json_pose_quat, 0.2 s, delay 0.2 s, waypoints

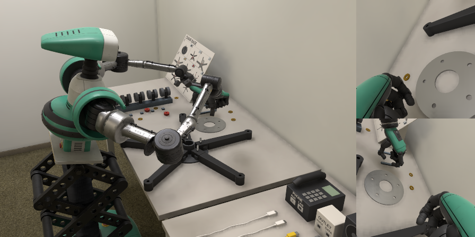R 563 -166 184, 4 5 -100, 66 75 7, 16, tips 17 24 106, 17 68 107, 6 44 74, -10 40 65, -21 39 59. L 642 137 49, 7 -5 -100, -71 70 -9, 17, tips 17 -25 107, 17 -69 107, 6 -44 74, -10 -40 66, -22 -39 60. Base. Camera -109 -1543 954, 31 83 -46, 93 -36 -3
{"right": {"position": [0.563, -0.166, 0.184], "rotation": [0.012, 0.352, 0.935, 0.031], "gripper": 0.016, "thumb": [0.017, 0.024, 0.106], "index": [0.017, 0.068, 0.107], "middle": [0.006, 0.044, 0.074], "ring": [-0.010, 0.040, 0.065], "little": [-0.021, 0.039, 0.059]}, "left": {"position": [0.642, 0.137, 0.049], "rotation": [0.021, -0.387, 0.921, -0.038], "gripper": 0.017, "thumb": [0.017, -0.025, 0.107], "index": [0.017, -0.069, 0.107], "middle": [0.006, -0.044, 0.074], "ring": [-0.010, -0.040, 0.066], "little": [-0.022, -0.039, 0.060]}, "base": [0.000, 0.000, 0.000]}

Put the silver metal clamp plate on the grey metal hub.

{"right": {"position": [0.626, -0.083, 0.184], "rotation": [0.013, 0.307, 0.951, 0.039], "gripper": 0.017, "thumb": [0.017, 0.024, 0.107], "index": [0.017, 0.069, 0.108], "middle": [0.006, 0.043, 0.074], "ring": [-0.010, 0.040, 0.066], "little": [-0.021, 0.039, 0.060]}, "left": {"position": [0.643, 0.138, 0.049], "rotation": [0.023, -0.388, 0.920, -0.040], "gripper": 0.018, "thumb": [0.017, -0.023, 0.106], "little": [-0.021, -0.039, 0.060]}}
